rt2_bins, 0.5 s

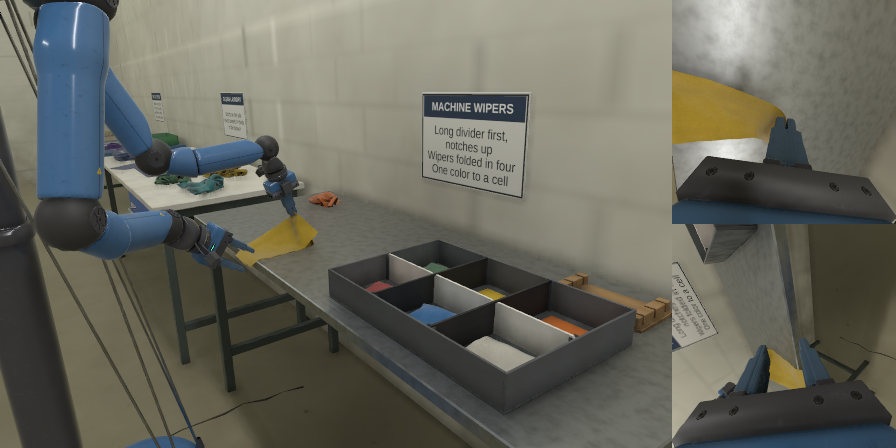R 365 -50 89, 81 14 -57, -57 1 -82, 42. L 632 209 111, 34 8 -94, 94 1 34, 2. Base. Camera -25 -1159 512, 49 82 -29, 85 -53 -5

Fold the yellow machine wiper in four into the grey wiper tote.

0 128 128 128 128 128 128 141 138 130 107 126 134 127 255 128 128 128
